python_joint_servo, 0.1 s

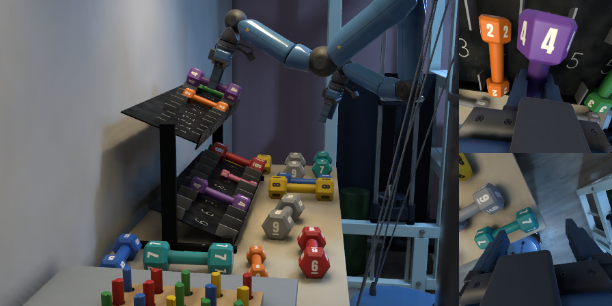R joints 38 -11 120 8 -94 -25, 367 -401 209, 29 -6 -96, -20 -98 0, 94. L joints -8 42 78 -4 -100 10, 717 138 387, 34 2 -94, 5 -100 0, 28. Torso joints 774. Base. Camera 230 2139 587, 21 -96 -21, -98 -21 0
right.servo_j([0.668, -0.193, 2.097, 0.139, -1.633, -0.439])
right.gripper.move(0.094)
left.servo_j([-0.146, 0.735, 1.358, -0.071, -1.751, 0.175])
left.gripper.move(0.028)
torso.move(0.774)
base.move(0.000, 0.000, 0.000)

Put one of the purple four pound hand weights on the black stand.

right.servo_j([0.674, -0.198, 2.102, 0.139, -1.632, -0.444])
left.servo_j([-0.143, 0.795, 1.283, -0.073, -1.722, 0.176])
left.gripper.move(0.000)
